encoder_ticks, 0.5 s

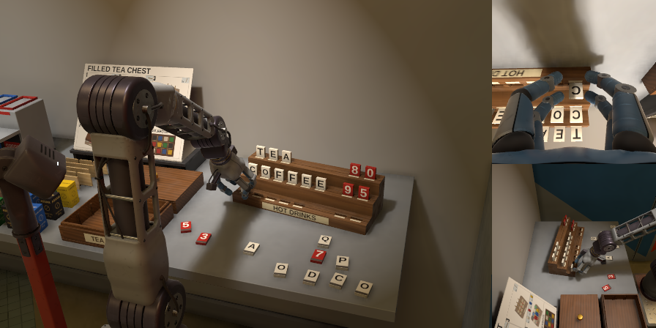R joints 0 -2 127 -11 27 -71, 789 -22 840, 48 -9 -87, 18 98 0, 33, tips 18 -25 147, 18 25 147, -18 25 147, -18 -25 147. Torso joints 135. Base. Camera -333 -499 1510, 83 34 -44, 35 -94 -6
2048,2021,3494,1919,2351,1239,33,18,-25,147,18,25,147,-18,25,147,-18,-25,147,135,0,0,2048

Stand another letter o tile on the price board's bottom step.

2102,1946,3480,1871,2626,1096,34,18,-25,147,18,25,147,-18,25,147,-18,-25,147,135,0,0,2048
